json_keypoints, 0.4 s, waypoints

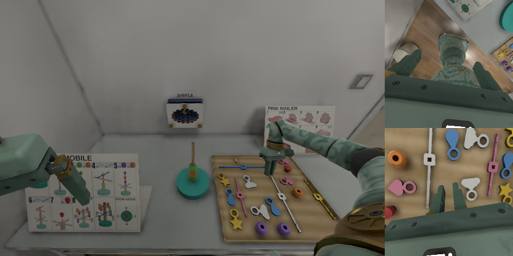R 329 -546 87, -31 25 -92, 21 96 19, 17. L 325 123 398, 0 0 -100, 0 -100 0, 110. Base. Head -27 34. Camera 136 -41 617, 73 -38 -57, -46 -89 0
{"right": {"points": [366.2, -575.7, 196.7, 325.4, -563.6, 83.0, 333.1, -527.8, 90.2]}, "left": {"points": [325.9, 123.2, 518.3, 325.5, 58.5, 398.1, 325.4, 188.5, 398.4]}, "base": [0.0, 0.0, 0.000], "head": [-0.478, 0.600]}

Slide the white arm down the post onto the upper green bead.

{"right": {"points": [344.0, -613.0, 185.2, 290.6, -604.1, 76.5, 308.9, -571.6, 76.5]}, "left": {"points": [325.9, 123.2, 518.2, 325.5, 58.6, 398.0, 325.4, 188.6, 398.4]}, "base": [0.1, 0.0, 0.001]}
